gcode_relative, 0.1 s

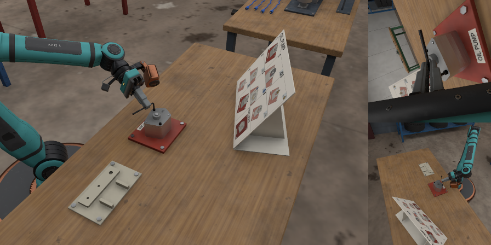R 427 231 112, 86 -17 -48, -47 9 -88, 5. Camera 1056 -419 815, -44 61 -66, 81 59 1

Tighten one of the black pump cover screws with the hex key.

G91 G1 X-1.4 Y0.9 Z-0.1 A0.0 B0.1 C-3.9 S0.0
